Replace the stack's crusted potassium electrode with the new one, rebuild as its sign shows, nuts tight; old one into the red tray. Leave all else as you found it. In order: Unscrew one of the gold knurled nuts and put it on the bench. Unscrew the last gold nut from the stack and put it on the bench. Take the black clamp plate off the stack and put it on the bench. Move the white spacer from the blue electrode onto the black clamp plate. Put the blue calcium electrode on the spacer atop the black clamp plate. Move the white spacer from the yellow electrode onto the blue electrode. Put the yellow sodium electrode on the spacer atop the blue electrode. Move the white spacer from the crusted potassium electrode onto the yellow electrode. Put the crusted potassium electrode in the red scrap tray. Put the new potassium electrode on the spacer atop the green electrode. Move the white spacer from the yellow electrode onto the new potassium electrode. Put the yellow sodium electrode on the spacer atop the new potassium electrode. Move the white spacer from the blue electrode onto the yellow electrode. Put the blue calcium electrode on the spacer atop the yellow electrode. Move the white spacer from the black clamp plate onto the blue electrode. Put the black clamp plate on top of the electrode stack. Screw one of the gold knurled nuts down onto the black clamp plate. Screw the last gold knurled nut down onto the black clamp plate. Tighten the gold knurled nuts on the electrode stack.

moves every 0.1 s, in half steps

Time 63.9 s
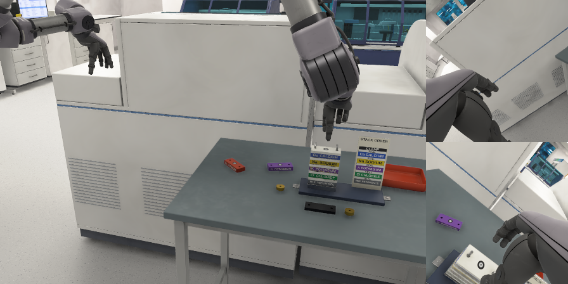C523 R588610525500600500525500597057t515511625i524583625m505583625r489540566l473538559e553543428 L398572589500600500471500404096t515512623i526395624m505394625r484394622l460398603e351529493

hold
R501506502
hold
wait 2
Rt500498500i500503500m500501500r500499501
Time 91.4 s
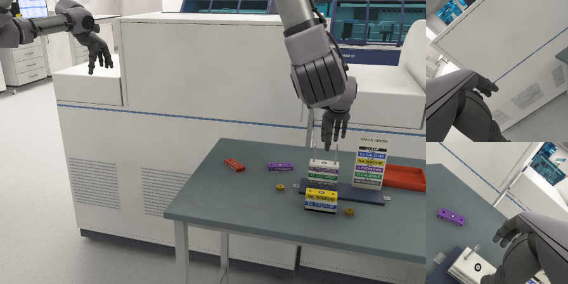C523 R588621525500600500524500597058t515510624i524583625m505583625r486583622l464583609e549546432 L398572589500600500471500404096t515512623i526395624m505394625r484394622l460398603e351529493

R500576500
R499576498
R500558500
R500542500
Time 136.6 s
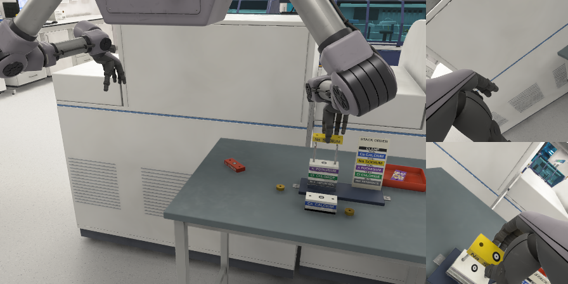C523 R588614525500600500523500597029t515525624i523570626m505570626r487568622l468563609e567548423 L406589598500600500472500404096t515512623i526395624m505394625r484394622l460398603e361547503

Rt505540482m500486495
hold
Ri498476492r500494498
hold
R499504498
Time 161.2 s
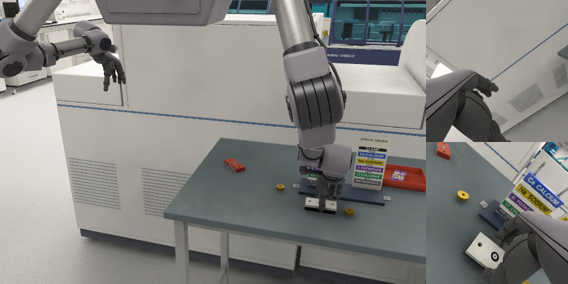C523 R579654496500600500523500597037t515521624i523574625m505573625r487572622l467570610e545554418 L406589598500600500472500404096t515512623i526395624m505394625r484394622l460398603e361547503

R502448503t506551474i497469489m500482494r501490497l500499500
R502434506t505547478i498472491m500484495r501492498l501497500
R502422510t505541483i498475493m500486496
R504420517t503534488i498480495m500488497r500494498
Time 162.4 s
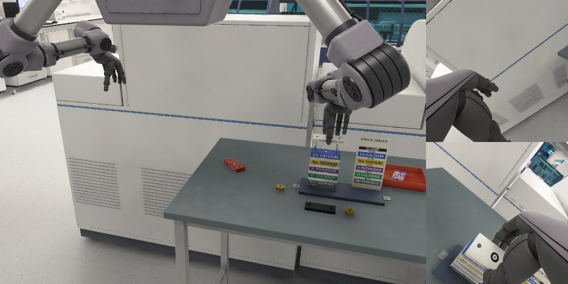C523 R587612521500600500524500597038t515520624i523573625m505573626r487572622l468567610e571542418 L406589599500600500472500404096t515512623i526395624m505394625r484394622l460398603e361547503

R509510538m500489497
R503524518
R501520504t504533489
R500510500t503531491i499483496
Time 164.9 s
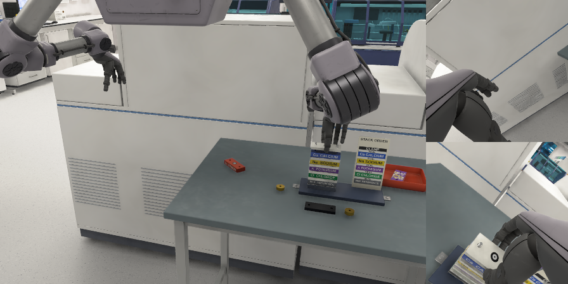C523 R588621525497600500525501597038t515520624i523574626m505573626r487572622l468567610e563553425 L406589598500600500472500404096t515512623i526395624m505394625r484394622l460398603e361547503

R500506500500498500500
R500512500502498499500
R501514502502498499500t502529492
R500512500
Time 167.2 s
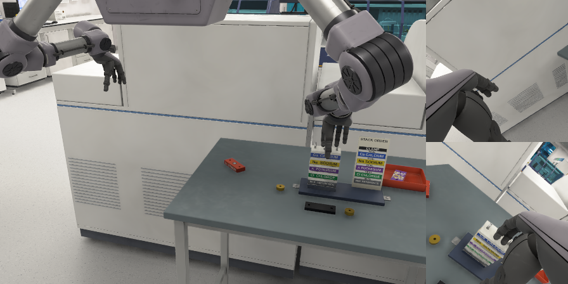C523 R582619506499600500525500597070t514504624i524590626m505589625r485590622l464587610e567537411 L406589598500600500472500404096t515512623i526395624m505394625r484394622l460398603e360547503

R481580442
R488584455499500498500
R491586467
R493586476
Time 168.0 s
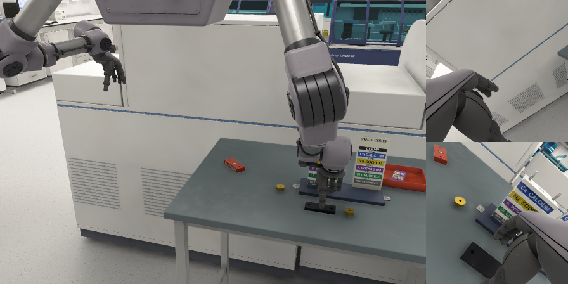C523 R579652496500600500525500597071t514504624i524589626m505589625r485590622l464586610e545552416 L406589598500600500472500404096t515512623i526395624m505394625r484394622l460398603e361547503

R502524499
hold
R500500500
hold
hold
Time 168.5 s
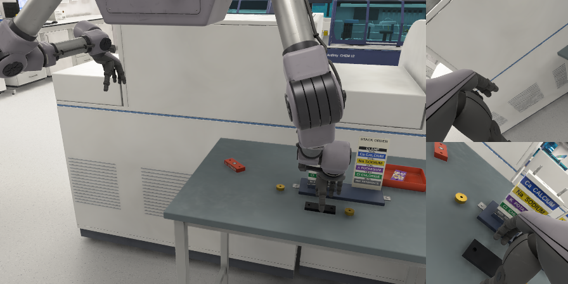C523 R579653496500600500525500597071t514504624i524589626m505589625r485590622l464586610e544554417 L406589598500600500472500404096t515512623i526395624m505394625r484394622l460398603e361547503

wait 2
Rt501497500i500505500m500503500r501493499l500502499
Rt501491500i501511500m500508501r502471490l503484501
Rt500486499i501513499m500513500r503454467l508459488
Rt500488499i501510499m500513500r502462453l509453462
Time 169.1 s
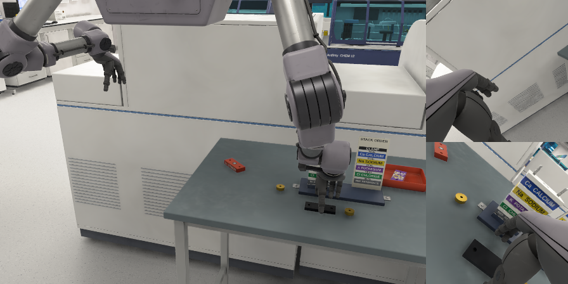C523 R579653496500600500525500597094t515492624i526602625m505600626r489548599l471552605e544554417 L406589598500600500472500404096t515512623i526395624m505394625r484394622l460398603e361547503

Rt500493499r501484460l505472452
Rr500497478l500495465
Rr500500492l499501487
Rr500499497l500501496
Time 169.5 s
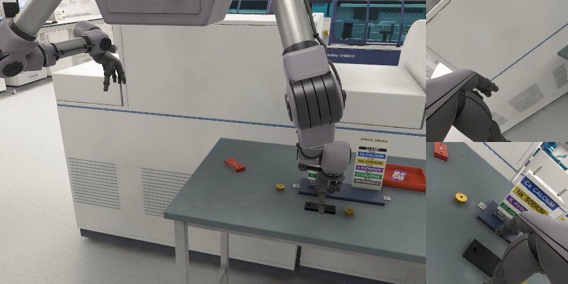C523 R579653496500600500525500597096t515488623i526604625m505606626r489540567l473537561e544554417 L406589598500600500472500404096t515512623i526395624m505394625r484394622l460398603e361547503

R500506500500502500500t500503501i500497501m500497500l500501498
R498518501t500506501i499493500m500494499r500500499
R497522500500502500500t500509501i499491500m500491500
R499520498502502499500t500510500i499491499m500490500
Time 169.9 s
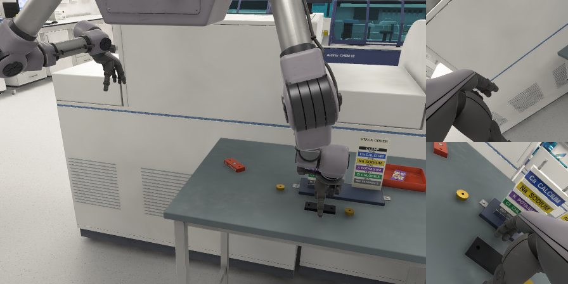C523 R579657496500600500526500597085t515496624i525594626m505598625r489540566l473538559e543555419 L406589599500600500472500404096t515512623i526395624m505394625r484394622l460398603e361547503

R500512500t500510500i499491500m500489500
R500508500t500511500i499490500m500489500
R501504502t500511500i499490500m500489500
Rt500511500i499490500m500489500
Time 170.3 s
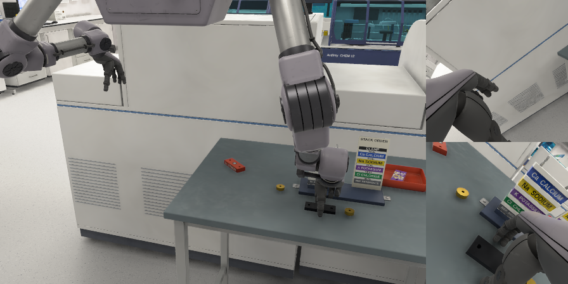C523 R579658496500600500526499596059t515509624i524582625m505584625r489540566l473538559e543556420 L406589598500600500472500404096t515512623i526395624m505394625r484394622l460398603e361547503

R499502498t500511500i499490500m500489500
Rt500511500i499489500m500489500
Rt500510500i499489500m500489500
Rt500510500i499494500m500495500
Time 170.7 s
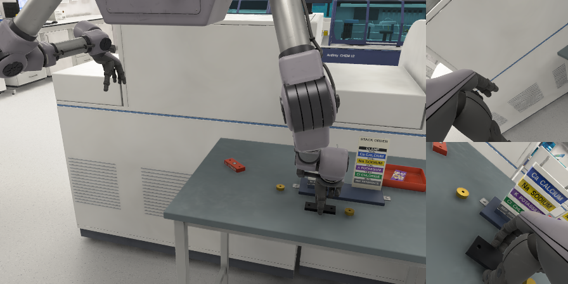C523 R579658496500600500526500596035t515519625i523570626m505570625r489540566l473538559e543556420 L406589598500600500472500404096t515512623i526395624m505394625r484394622l460398603e361547503

Rt500509500i500495500m500495500
Rt502520495i499488497m500491497r500500499l500500499
R500496500t504539484i498477492m500480491r500500497l500500497
R500482500t506549475i498472489m500476488
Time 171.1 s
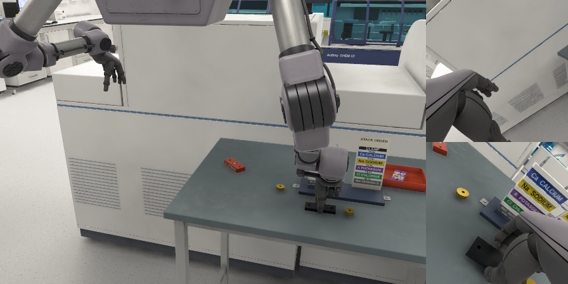C523 R579657496500600500527500596029t514523624i522568626m505568625r489540564l473538557e543556420 L406589598500600500472500404096t515512623i526395624m505394625r484394622l460398603e361547503

R501458502t506544479i498475490m500478490r500500497l500500498
R502440503t506543481i498473490m500477490r500500497l500500498
R504426509t506538484i498476492m500479492r500500497l500500498
R504420517t505533488i498480493m500482493r500500497l500500498
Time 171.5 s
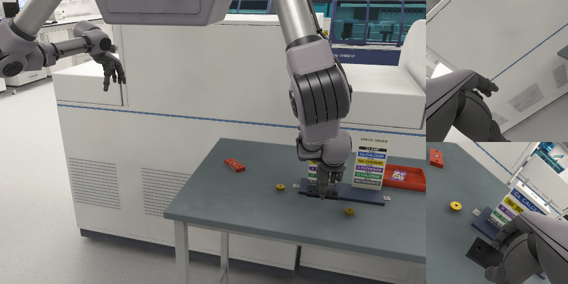C523 R579644497501600500526500596029t514523624i522567626m505567625r489540561l473538555e546551414 L406589598500600500472500404096t515512623i526395624m505394625r484394622l460398603e360547503

R507418524t504525492i499484495m500487495r500501497l500501498
R509416533t503518496i499488497m500491497l500501498
R514416544t503513497i499491498m500493498r500501497l500501498
R517416556t502511498i499492498m500494498l500501498
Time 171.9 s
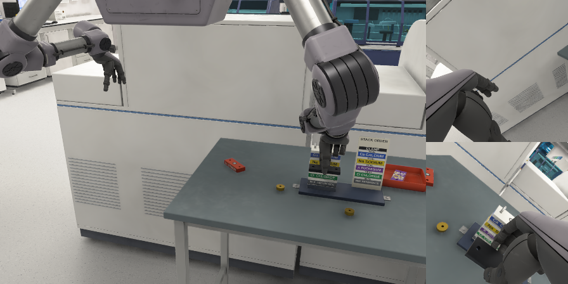C523 R582627505500600500527500596031t515521624i522567626m505567625r488542557l473539552e555544410 L406589598500600500472500404096t515512623i526395624m505394625r484394622l460398603e360547503

R520422567t502513498r500501498
R522424577t502520495i499489497m500492497l500501499
R522440577500498500500t503530491i499485495m500487495r500501500
R521462568t503533489i499483494m500486494
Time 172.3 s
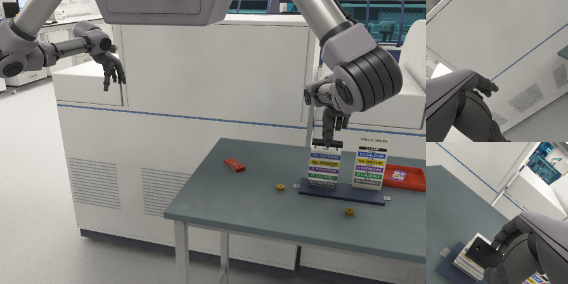C523 R586613520500600500526500597030t515521624i522567625m505566625r488543556l472540551e567544417 L406589598500600500472500404096t515512623i526395624m505394625r484394622l460398603e361547503

R513490547t503534489i498481494m500485494
R506516525
R501522509t504532489i499482494
R500514503t504529491i499484495m500487495
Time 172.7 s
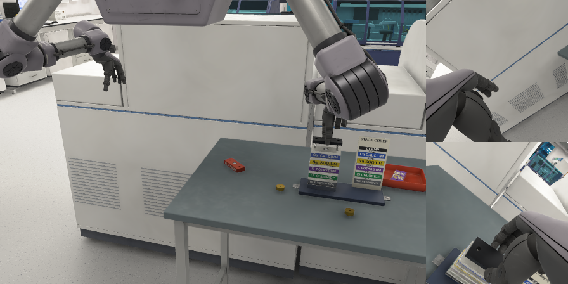C523 R587615525500600500526500597030t514521624i522566626m505566625r488543556l472540551e565550423 L406589598500600500472500404096t515512623i526395624m505394625r484394622l460398603e361547503

Rt504526493i499486496m500488496
Rt504523494i499487496m500490496
Rt503521495i499488497m500491497
R501500502501502502500t502518496i499490497m500492497
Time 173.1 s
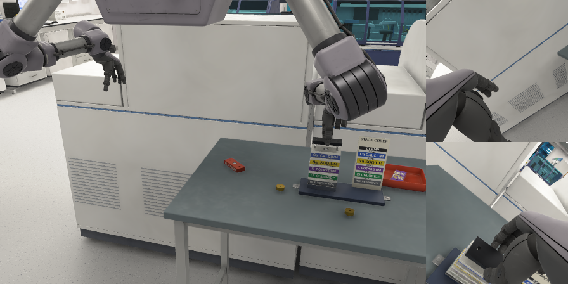C523 R588615525500600500526500597030t515521624i522567626m505567625r488543556l472540551e565550423 L406589598500600500472500404096t515512623i526395624m505394625r484394622l460398603e361547503

R501502504501504502500
R502504506501504502500
R501508504t503524494i499487497m500490497
R500508500t503528492i499485496m500488496
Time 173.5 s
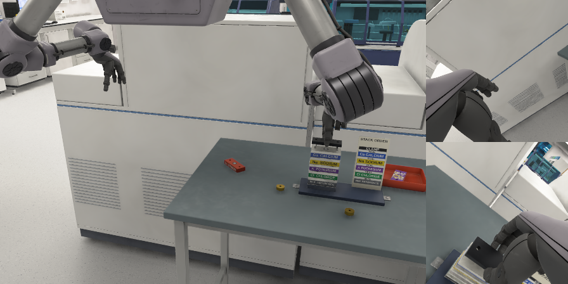C523 R588616526499600501528499596030t515521624i522567626m505566625r488543556l472540551e564552424 L406589598500600500472500404096t515512623i526395624m505394625r484394622l460398603e361547503

Rm500488495
Rt503526492m500488495
Rt503524494i499486496m500489496
Rt502523494i499487496m500490496
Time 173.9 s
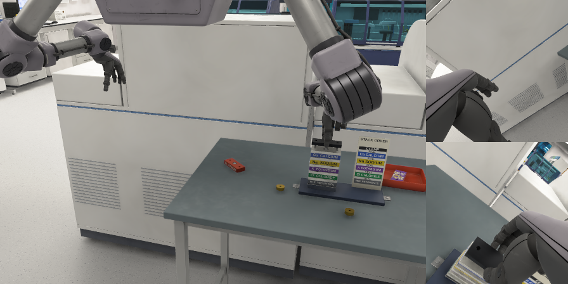C523 R588617526499600501528499596030t515521624i522567626m505566625r488543556l472540551e563552424 L406589598500600500472500404096t515512623i526395624m505394625r484394622l460398603e361547503

R500504500t502522494i499488496
R501510502502498499500t502521495i499488497m500491497
R501514502t502520495i499489497m500492497
R500514500t502522495i499488497m500491497
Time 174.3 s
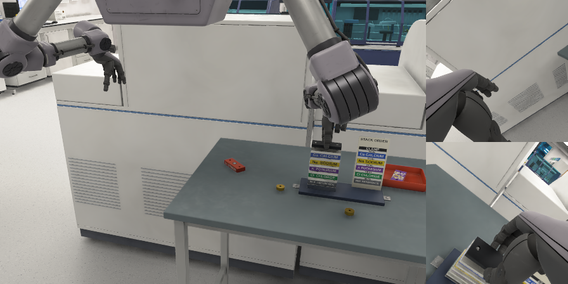C523 R588619526500600502527498596030t515521624i522567626m505566625r488543556l472540551e562553425 L406589598500600500472500404096t515512623i526395624m505394625r484394622l460398603e361547503

R500510500t502521495
R500504500
hold
hold
R500502500
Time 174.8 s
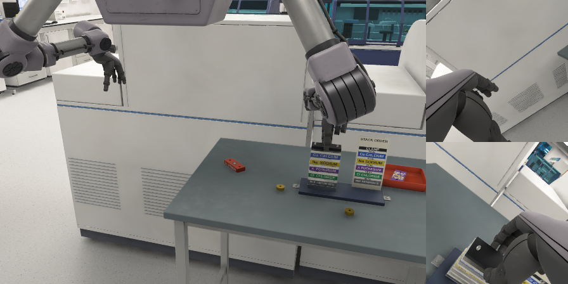C523 R588620526500600502527498596031t515521624i522567626m505566625r488543556l472540551e561553425 L406589598500600500472500404096t515512623i526395624m505394625r484394622l460398603e361547503

R500506500498498501500
hold
hold
hold
R500500500t501515497i499491498m500493498
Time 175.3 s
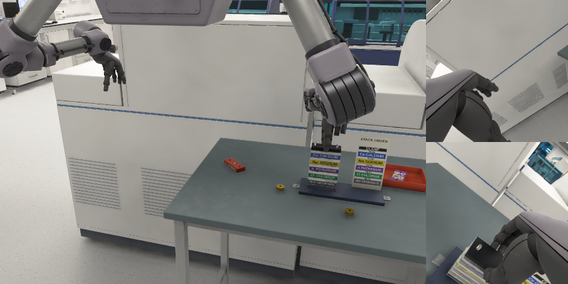C523 R588621526499600501526499597031t515521624i522567626m505566625r488543556l472540551e561554425 L406589598500600500472500404096t515512623i526395624m505394625r484394622l460398603e361547503

Rt500505499i500497499m500498499
Rt500499500i500501500m500501500
hold
Ri500501500m500501500
R500498500t500499500i500501500m500501500
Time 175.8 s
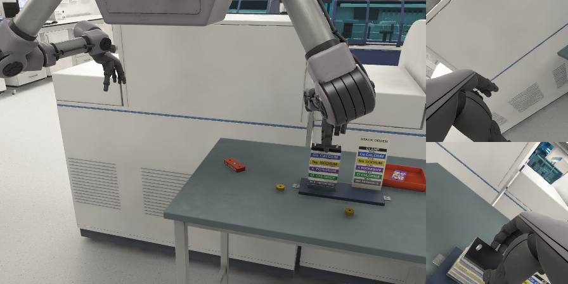C523 R588621526499600501526499597035t515519624i522569626m505568626r488543556l472540551e561554425 L406589598500600500472500404096t515512623i526395624m505394625r484394622l460398603e361547503

R500488500t500498500i500503500m500503500
R500478500t500494500i501507500m500508500r500499503l500499502
R500472500t500493500i501511500m500510500r500498506l501498505
R500474500t500491500i501511500m500511500r500498507l501498506
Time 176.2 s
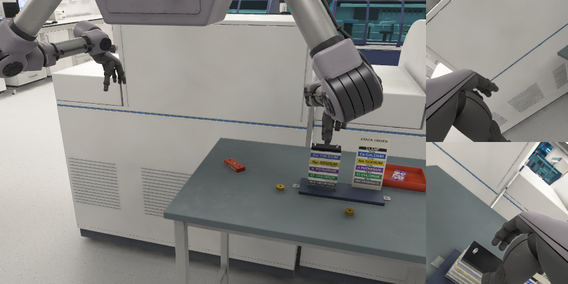C523 R588616526499600501526499597050t514512625i523578626m505577626r488541560l473538555e564552424 L406589598500600500472500404096t515512623i526395624m505394625r484394622l460398603e361547503

R500484500t500494500i501508499r500499505l500499505
R500494500t501498500r500499504l500500503
Rt501501500l500500502
Rt500502500
R500498500
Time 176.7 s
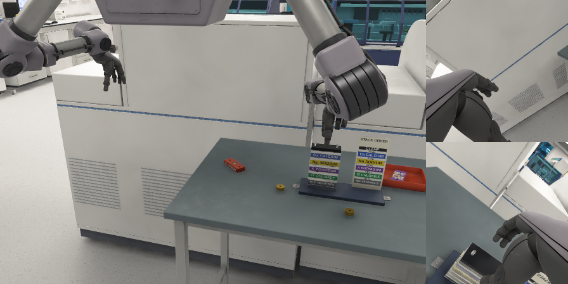C523 R588615526499600501526499597058t515510625i524584625m505583626r489540565l473538559e565550424 L406589598500600500472500404096t515512623i526395624m505394625r484394622l460398603e361547503

R500490500e497490500 L500490500e500490500
R500476500e497474500 L500474500e500474500
R500458500e500460500 L500458500e498458501
R500450500e505452497 L500450500e492450503
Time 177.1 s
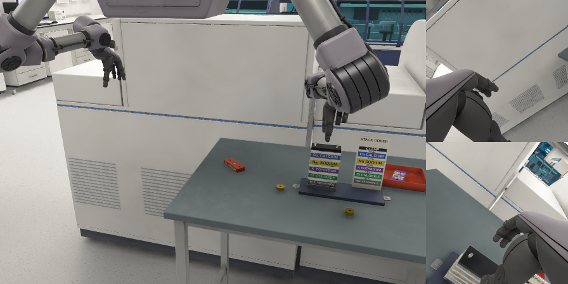C523 R588610526499600501526499596058t515510625i524584625m505583626r489540566l473538559e565546424 L406584598500600500472500404096t515512623i526395624m505394625r484394622l460398603e360542503

R502446499e508450497 L500446500e489446505
R500454500e503456498 L500454500e494452502
R500460500e497460500 L500460500e500460500
R500468500e490466502 L500468500e509468496
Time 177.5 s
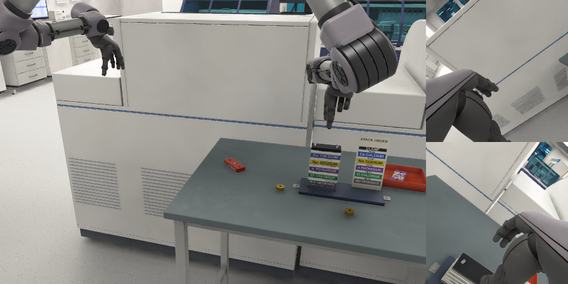C523 R588600526499600501526499596058t515510625i524584625m505583626r489540566l473538559e567536423 L406574598500600500472500404096t515512623i526395624m505394625r484394622l460398603e359531504

R500480500e488476504 L500480500e513482494
R500494500
hold
hold
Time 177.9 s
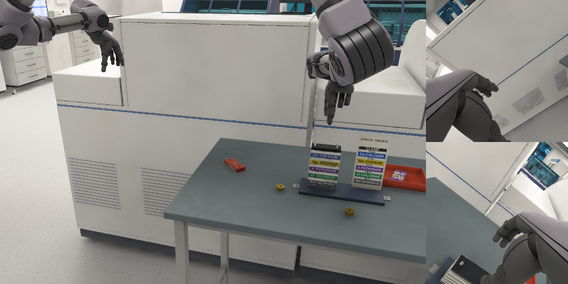C523 R588597526499600501526499596058t515510625i524584625m505583626r489540566l473538559e565533424 L406572598500600500472500404096t515512623i526395624m505394625r484394622l460398603e361529503

hold
hold
B495502500
B483508500
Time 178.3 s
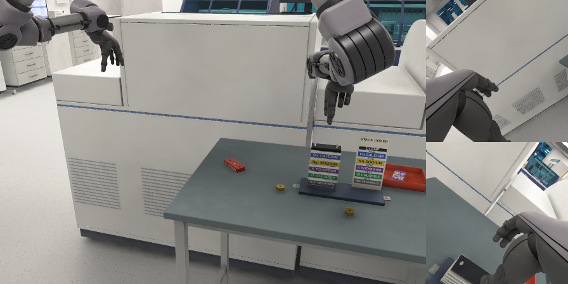C523 R587597525499600501526499597058t515510625i524584625m505583626r489540566l473538559e565533423 L405572598500600500472500404096t515512623i526395624m505394625r484394622l460398603e360529502

B471514500
B466516500
B473513500
B487506500
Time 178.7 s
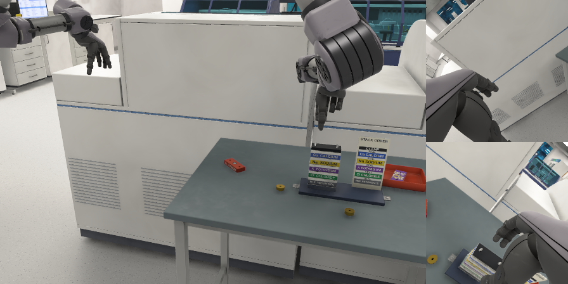C523 R578597514499600501526499597058t515510625i524584625m505583626r489540566l473538559e556533413 L396572587500600500472500404096t515512623i526395624m505394625r484394622l460398603e351529492

hold
hold
hold
hold
hold
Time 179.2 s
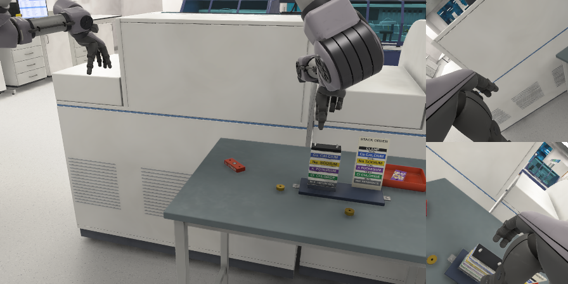C523 R578597515499600501526499597058t515510625i524584625m505583626r489540566l473538559e556533413 L397572588500600500472500404096t515512623i526395624m505394625r484394622l460398603e351529492

R491512504500496500500t500498500i500502500m500503500
R479528508500490500500
R462552515500482500500i500501500
R446572521500476500500
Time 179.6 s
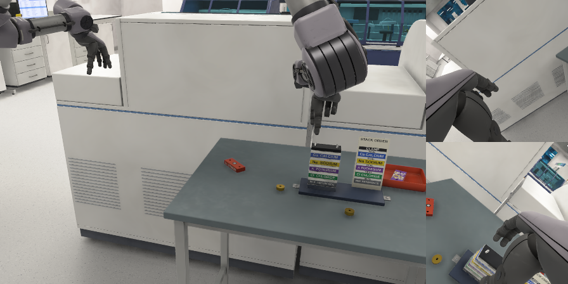C523 R574603516499600501519499598061t515509625i524585625m505585626r489540566l473538559e549538416 L397572588500600500472500404096t515512623i526395624m505394625r484394622l460398603e351529492

R435586526499472498500
R431594527499470498500
R440596525500472500500
R451594520500476500500
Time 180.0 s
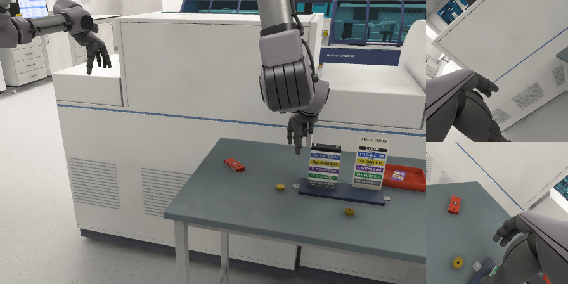C523 R561622522500600500499500600062t515509625i524585625m505586626r489540566l473538559e532548427 L396572588500600500472500404096t515512623i526395624m505394625r484394622l460398603e351529492

R460594516500480500500
R469592512499486498500
R480590507499490498500
R486584505500494500500
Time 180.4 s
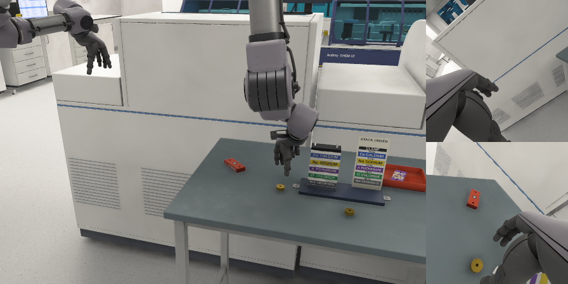C523 R554642525500600500488500599062t515509625i524585625m505586626r489540566l473538559e527553439 L396572588500600500472500404096t515512623i526395624m505394625r484394622l460398603e351529492

R494564502
R500544500
R500522500
R500506500
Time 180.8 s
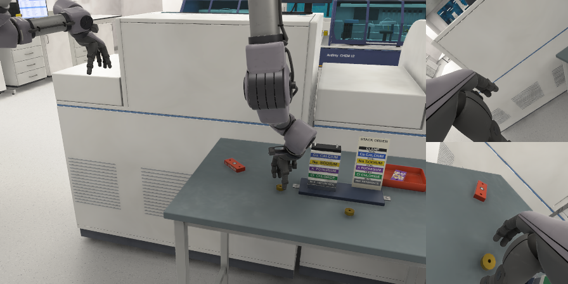C523 R553652525500600500487500599062t515509625i524585625m505586626r489540566l473538559e528554446 L397572588500600500472500404096t515512623i526395624m505394625r484394622l460398603e351529492

hold
hold
R502514499500498500500t500501500i500498500m500498500
R500526497t500505500i499494500m500494500
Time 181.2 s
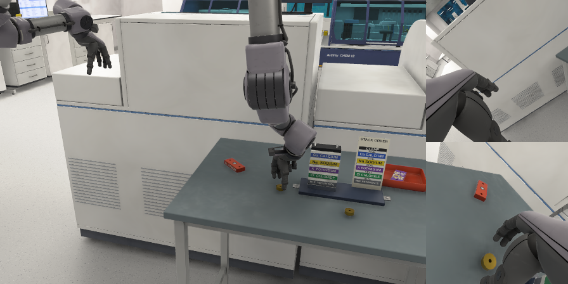C523 R553653525500600500486500599061t515509625i524585625m505585626r489540566l473538559e528554447 L397572588500600500472500404096t515512623i526395624m505394625r484394622l460398603e351529492

R502526499t500508500i499491500m500491500
R500520500t500511500i499490500m500490500
R500512500t500511500i499490500m500490500
Rt500510500i499490500m500489500
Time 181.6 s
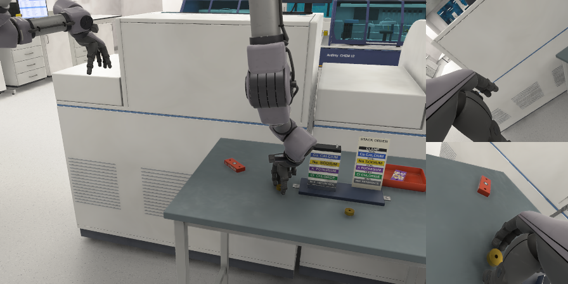C523 R553657525500600500486500599038t515520625i523573625m505573626r489540566l473538559e529554450 L397572588500600500472500404096t515512623i526395624m505394625r484394622l460398603e351529492

Rt500510500i499490500m500494500
Rt500504500i500495500m500494500
Rt500504500i500496500m500495500
R500498500t501507498i500496499m500496498
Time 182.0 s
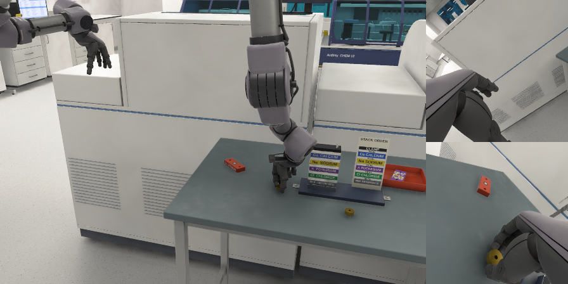C523 R553657525500600500486500599023t515527625i522565625m505565626r489540566l473538559e529554450 L397572588500600500472500404096t515512623i526395624m505394625r484394622l460398603e351529492

R500488500500496500500t502518494i499491497m500492496r500501498l500500498
R500472500500490500500t503525491i499488496m500489495r500500497
R503454500500484500500r500500497l500500497
R504440499500478500500t502523492i499488496m500488495r500500497
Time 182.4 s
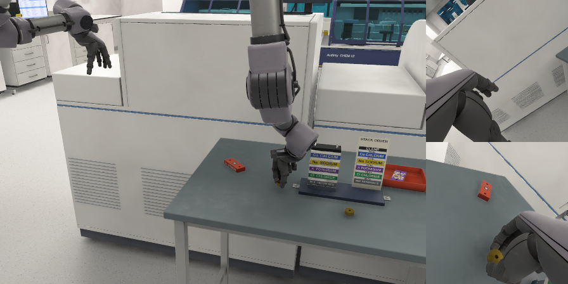C523 R553652525500600500480500598018t515530624i522563625m505564625r489540563l473538557e529554446 L397572588500600500472500404096t515512623i526395624m505394625r484394622l460398603e351529492

R510428500500470500500t502525491i499486496m500487495r500500497l500500498
R513426501500464500500t503527490i499486495m500486494r500500497l500500498
R518424502500458500500t503528489i499486495r500501497l500500498
R524424503498450501500t503525491i499488496m500487495r500501497l500501498
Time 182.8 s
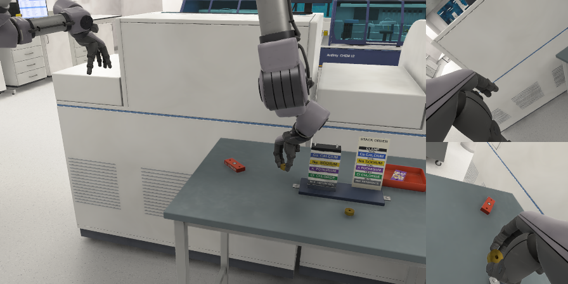C523 R556637525501600500456500590018t514530624i522562625m505564625r489540559l473538554e536552440 L396572588500600500472500404096t515512623i526395624m505394625r484394622l460398603e351529492

R535418505498438501500t503522492i499489496m500489495l500501498
R546418507500428503500t503520493i499490497m500490496r500501498l500501498
R556424507500418503500t503518494i499491497m500491496
R566428507500410500500t502517495i499492498m500491497r500501499l500501499
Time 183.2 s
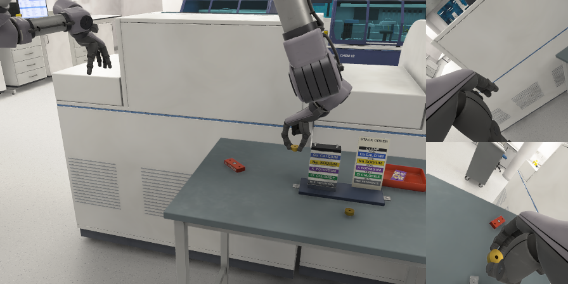C523 R565620525501600500418501557018t515530624i522563625m505564625r488542556l473539552e553547445 L397572588500600500472500404096t515512623i526395624m505394625r484394622l460398603e351529492

R569438508500406500500t502516495m500492497r500501499
R569452508498406501500l500501499
R553482507497412502500t501515496
R536506506498420501500i499492497m500492497
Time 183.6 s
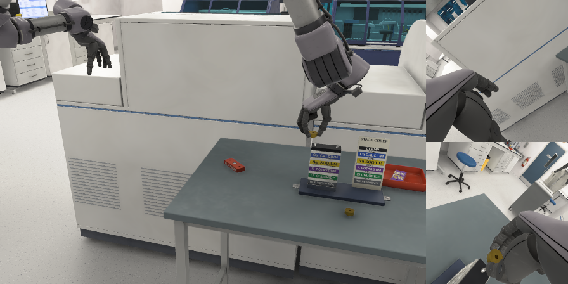C523 R578611526501600501400501494019t515530624i522563625m505564625r488543555l472540551e562544465 L397572588500600500472500404096t515512623i526395624m505394625r484394622l460398603e351529492

R514520502498442501500
R506520501498460501500
R501512502497480500500
Rt503517495
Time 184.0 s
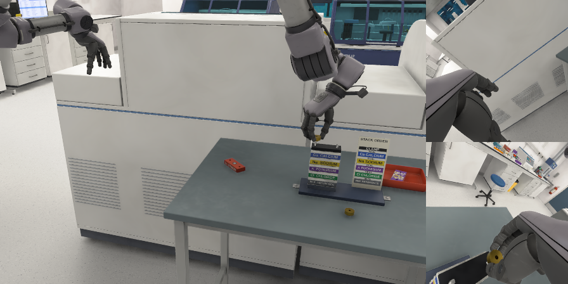C523 R580614527500600500407500464019t514529624i522562625m505564625r488543555l472540551e558544477 L397572588500600500472500404096t515512623i526395624m505394625r484394622l460398603e351529492

hold
hold
R500504500t502518494i499491497m500491496
R500508497502502499500
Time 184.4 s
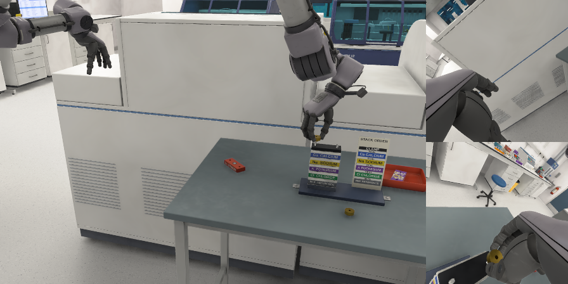C523 R580615527500600499407500464019t515530624i522563625m505564625r488543555l472540551e558545477 L397572588500600500472500404096t515512623i526395624m505394625r484394622l460398603e351529492

R500510497502508499500
R500510497500516500500t502520493i499490497m500490496
R500510500500530500500t502521493
R500510500500546500500i499489497
